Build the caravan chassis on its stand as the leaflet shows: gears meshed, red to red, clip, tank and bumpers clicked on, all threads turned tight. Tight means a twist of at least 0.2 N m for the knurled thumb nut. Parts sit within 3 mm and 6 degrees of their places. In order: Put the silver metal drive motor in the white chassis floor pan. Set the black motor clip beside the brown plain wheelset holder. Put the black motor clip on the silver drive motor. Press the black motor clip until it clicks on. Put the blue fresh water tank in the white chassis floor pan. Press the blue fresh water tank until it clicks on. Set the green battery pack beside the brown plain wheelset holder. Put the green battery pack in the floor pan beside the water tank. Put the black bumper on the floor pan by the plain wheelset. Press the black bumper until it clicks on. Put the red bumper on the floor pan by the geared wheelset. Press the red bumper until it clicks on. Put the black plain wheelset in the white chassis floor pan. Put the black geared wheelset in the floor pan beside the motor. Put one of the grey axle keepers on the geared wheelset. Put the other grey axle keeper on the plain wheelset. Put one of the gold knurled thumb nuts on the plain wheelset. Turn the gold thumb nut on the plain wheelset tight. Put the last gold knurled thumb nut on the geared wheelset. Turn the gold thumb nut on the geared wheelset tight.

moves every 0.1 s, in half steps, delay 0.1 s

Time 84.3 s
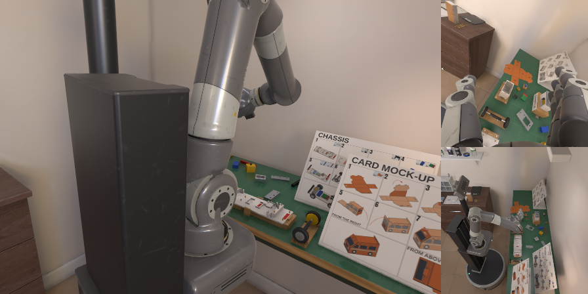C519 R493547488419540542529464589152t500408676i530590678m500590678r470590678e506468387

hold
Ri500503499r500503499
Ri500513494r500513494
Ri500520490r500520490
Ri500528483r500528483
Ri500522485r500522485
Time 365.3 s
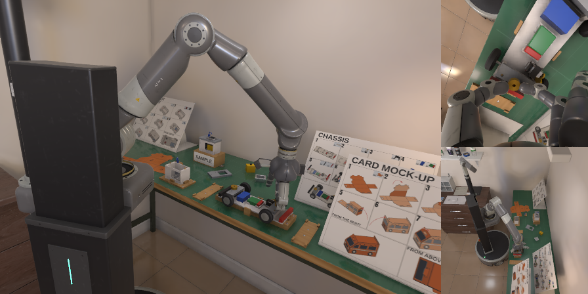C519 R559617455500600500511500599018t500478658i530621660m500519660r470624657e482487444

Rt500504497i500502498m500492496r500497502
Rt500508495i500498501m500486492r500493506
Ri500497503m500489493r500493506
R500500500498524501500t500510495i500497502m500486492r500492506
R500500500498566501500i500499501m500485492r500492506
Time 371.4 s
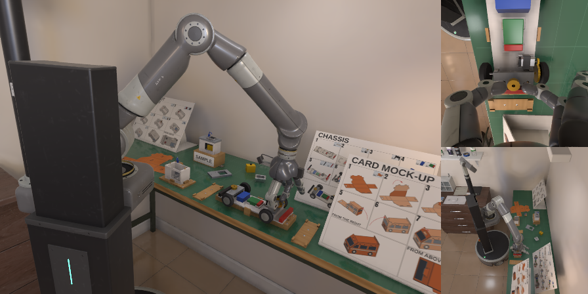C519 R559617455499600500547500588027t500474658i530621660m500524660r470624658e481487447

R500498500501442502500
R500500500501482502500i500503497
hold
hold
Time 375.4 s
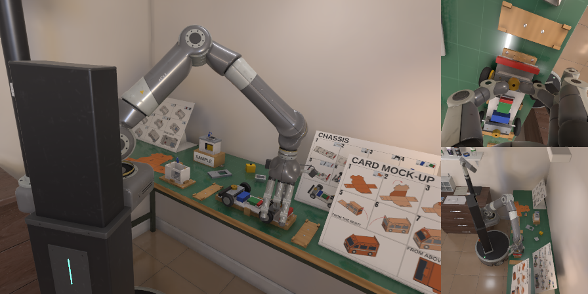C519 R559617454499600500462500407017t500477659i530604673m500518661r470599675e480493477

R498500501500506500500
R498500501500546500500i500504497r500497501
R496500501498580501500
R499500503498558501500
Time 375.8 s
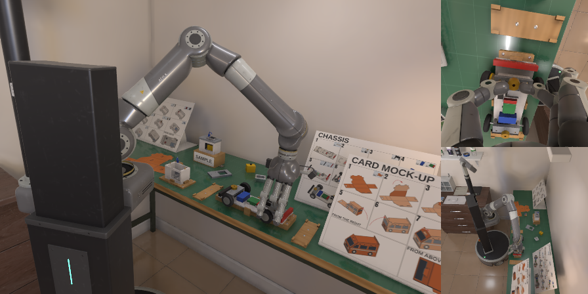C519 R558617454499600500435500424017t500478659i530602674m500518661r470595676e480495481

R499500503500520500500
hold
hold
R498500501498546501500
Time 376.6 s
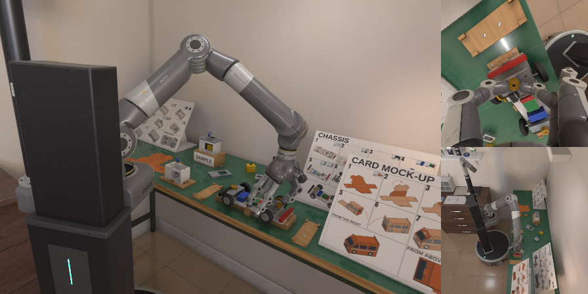C519 R558617455499600500406499466017t500478659i530602674m500518661r470595676e479499488

hold
R499500503498544501500
R499500503498582501500
R500500504500558500500e500518522
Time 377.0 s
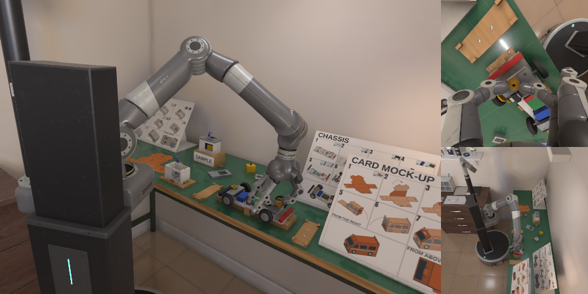C519 R558617455499600500400499496018t500478659i530602674m500518661r470595676e479503493

hold
hold
hold
R501502502500540500500
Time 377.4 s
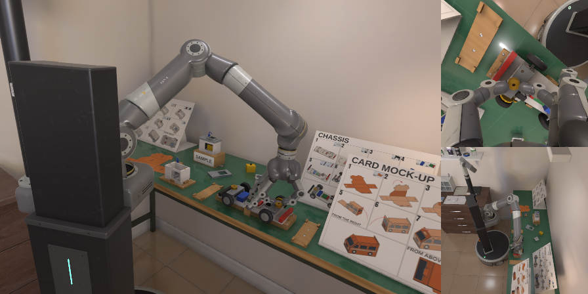C519 R558617455499600500400499504018t500477659i530602674m500518661r470595676e479503493

R499502503498574501500
R501500502498552501500
hold
hold
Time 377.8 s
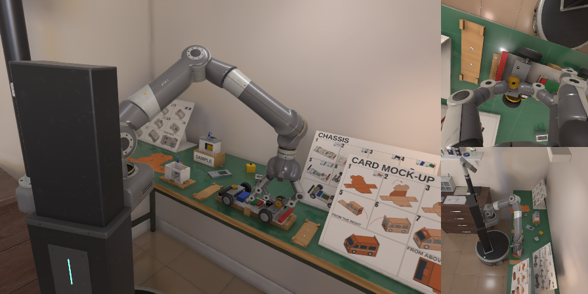C519 R558617455499600500408499538016t500478659i530602674m500517660r470595676e479507498

R499500498500544500500
R499500498500580500500
R500500500498556501500
R497500499500520500500
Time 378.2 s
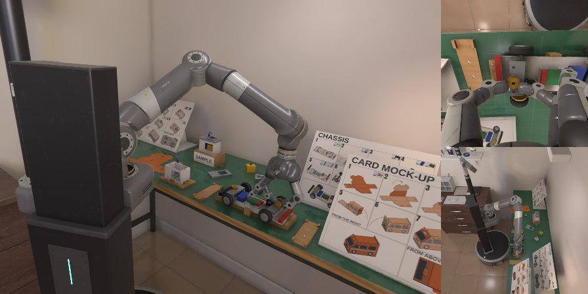C519 R559617455499600500428500569016t500478659i530602674m500517660r470595676e479513503

hold
R497502499501502502500
hold
hold
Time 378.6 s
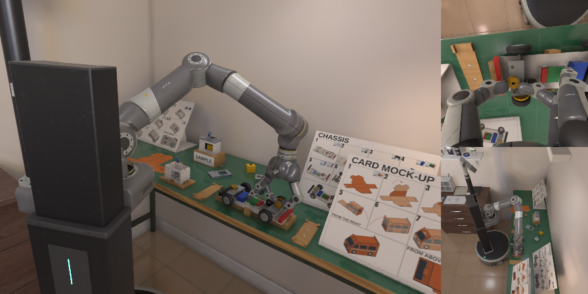C519 R559617455499600500429499570016t500478659i530602674m500517660r470595676e480513503

Rt500512493i500505497m500480488
Rt500504498i500502499m500493497
Rt500499500i500501500m500501500
Rt500498500i500499500m500502500
Rt500496500m500504500
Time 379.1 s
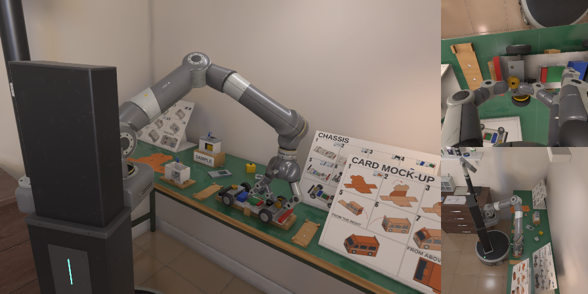C519 R558617455499600500429499570017t500477659i530602674m500517660r470595676e480513503

Rt500495500m500505500
Ri500512493m500506500r500514493
R500498500t500499500i500516489r500520489
Ri500513491r500522486
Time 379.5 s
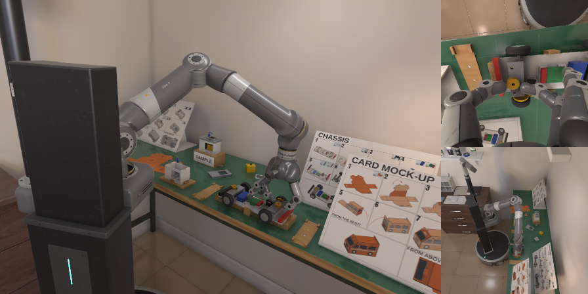C519 R558617455499600500429499571027t500473659i530608670m500523660r470602673e480513503

Rt500501500r500516489
R500498500t500501499i500512490r500511491
R500488500
R500476500r500503497e493498505
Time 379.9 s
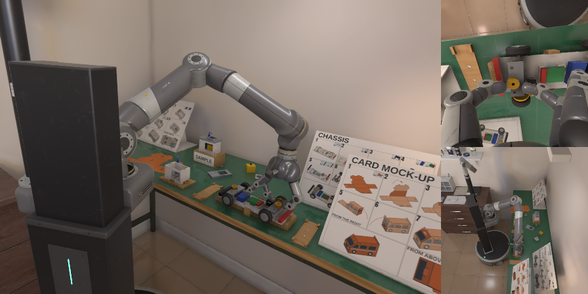C519 R558616455499600500429499571028t500473658i530618663m500524661r470622659e479512502

R500468500r500502498e492506514
R500466500i500505496e493510516
R500478500e495506510
Ri500503497
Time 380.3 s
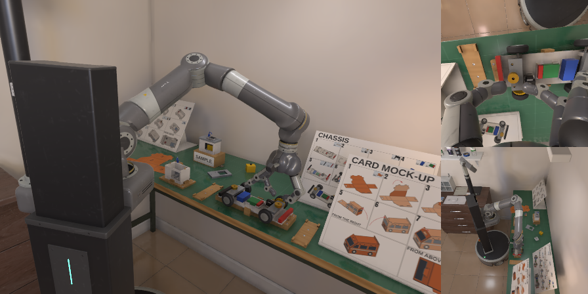C519 R558609455499600500429499571027t500474658i530623659m500524661r470624657e478514505

Ri500501499
hold
R500496500t500496500m500504499
R500474500t500488502m500512503e495508508
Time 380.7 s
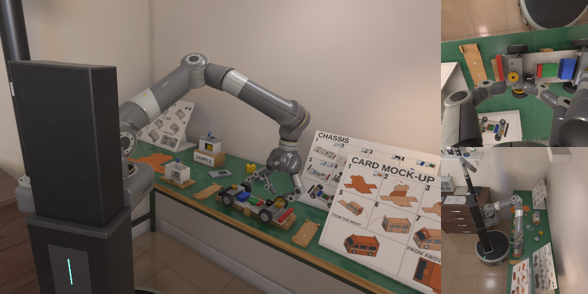C519 R558609455499600500429499571028t500474658i530625657m500524660r470624657e478514505

R500452500500498500500t500485510m500520516e490502508
R499442503499488498500t500483516m500516515
R498442501500478496500m500510510
R496454501502472495500
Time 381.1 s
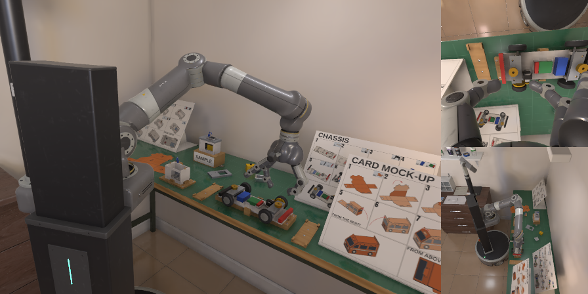C519 R558599456500600500425500566064t500457669i530625657m500544675r470624657e474510505

R496470501502468495500
R496480501500466494500
R495484504500466494500
R493486505500466494500t500500499
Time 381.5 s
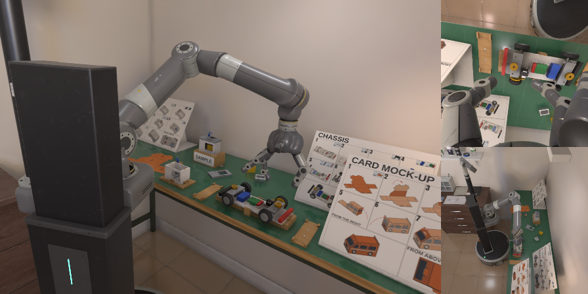C519 R557592456505600501411504545070t500452675i530625657m500546676r470624657e469502502

R494486502500466494500
R496488501498466494500t500499500
R495490504497466493500e477464475
R495490504497466493500e474462472
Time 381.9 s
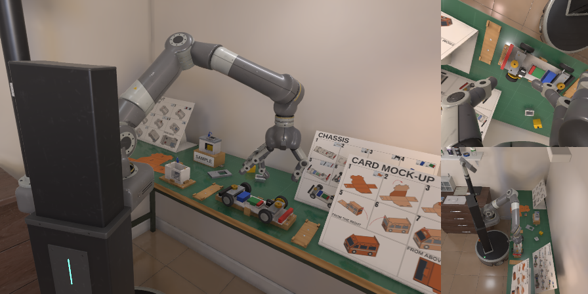C519 R557590456509600502402509520070t500452674i530625657m500546676r470624657e464495497

R494488500497466493500
R494490502497466493500
R497490503497466493500
R494490502497468493500
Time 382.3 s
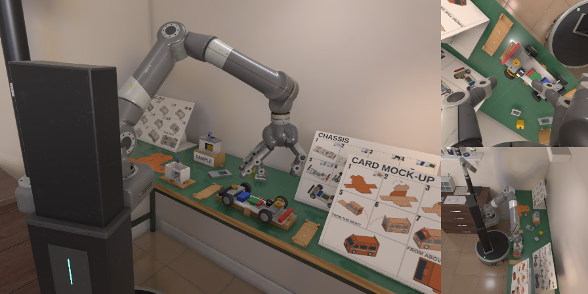C519 R556587457514599504401515492070t500452674i530625657m500546676r470624657e459488492

R494490502497468493500
R495490504495466493500
R495490504495466493500
R497490503495468491500
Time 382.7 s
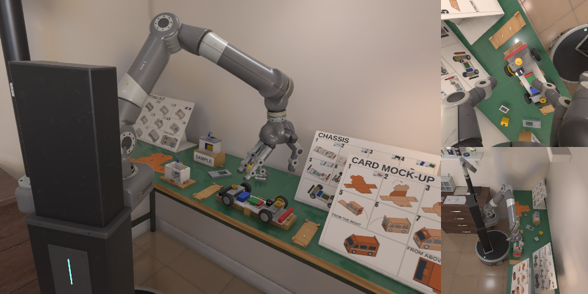C519 R555585458519598505408519466070t500452674i530625657m500546676r470624657e454483487

R496490501495468491500
R494490502495468491500
R494490502495468491500
R494490502493466492500
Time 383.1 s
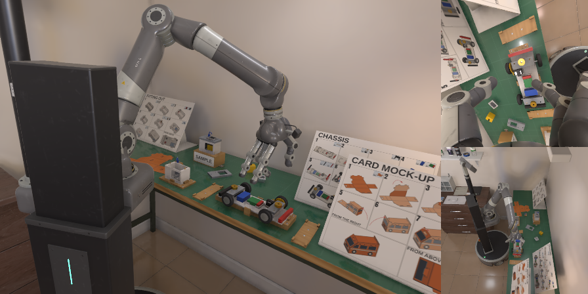C519 R554583458524597506421523443070t500452674i530625657m500546676r470624657e449478481

R495490504493468492500
R495490504493468492500
R494492502493468492500
R496492501493470492500
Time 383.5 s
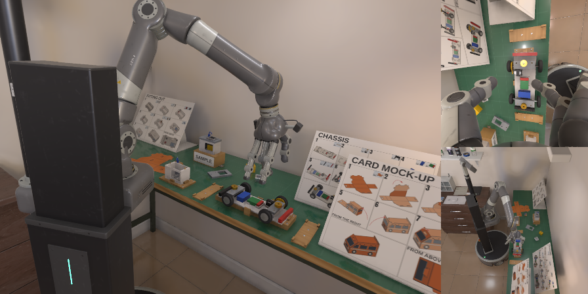C519 R553581459528596507440524424070t500452674i530625657m500546676r470624657e445474474

R496490501493472492500
R497494503493480494500
R498496501497490497500
R500498500499494498500
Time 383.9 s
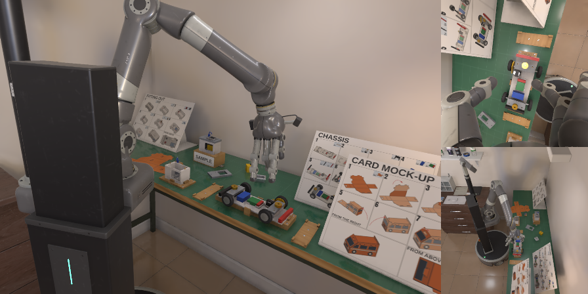C519 R552579460532594508456522413070t500452674i530625657m500546676r470624657e442472470

R500498500499494498500
hold
hold
hold
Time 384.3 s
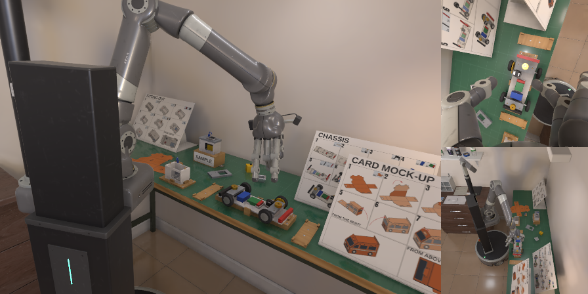C519 R552579460532594508459522411070t500452674i530625657m500546676r470624657e441472469

hold
hold
hold
hold
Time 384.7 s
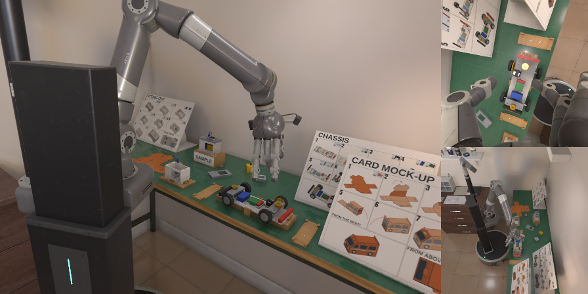C519 R552579460532594508459522411070t500452674i530625657m500546676r470624657e441472469

hold
hold
